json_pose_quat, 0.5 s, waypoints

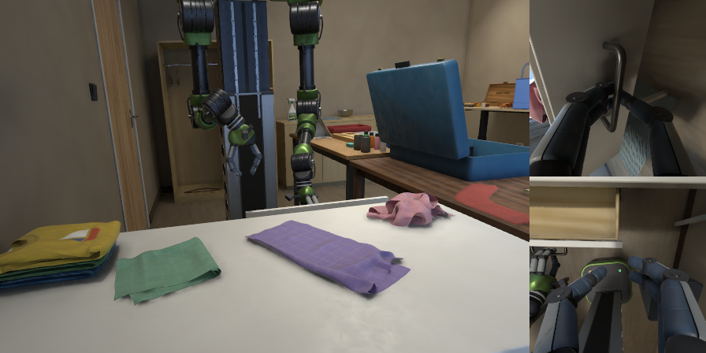R 395 -148 907, 17 0 -99, 0 -100 0, 30, tips 0 -24 145, 12 23 147, -12 23 147. L 413 98 699, 81 -7 -58, -57 4 -82, 0, tips 0 3 142, 12 -2 144, -12 -2 145. Base. Camera 1448 -411 1149, -93 29 -24, 31 95 -4
{"right": {"position": [0.395, -0.148, 0.907], "rotation": [0.000, -0.996, 0.000, -0.085], "gripper": 0.030, "thumb": [0.000, -0.024, 0.145], "index": [0.012, 0.023, 0.147], "middle": [-0.012, 0.023, 0.147]}, "left": {"position": [0.413, 0.098, 0.699], "rotation": [0.311, -0.602, 0.652, -0.340], "gripper": 0.000, "thumb": [0.000, 0.003, 0.142], "index": [0.012, -0.002, 0.144], "middle": [-0.012, -0.002, 0.145]}, "base": [0.000, 0.000, 0.000]}

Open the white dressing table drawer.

{"right": {"rotation": [0.000, -0.996, -0.005, -0.084]}, "left": {"position": [0.398, 0.098, 0.701], "rotation": [0.312, -0.602, 0.652, -0.338], "thumb": [0.000, -0.013, 0.133], "index": [0.012, 0.011, 0.137], "middle": [-0.012, 0.011, 0.138]}}
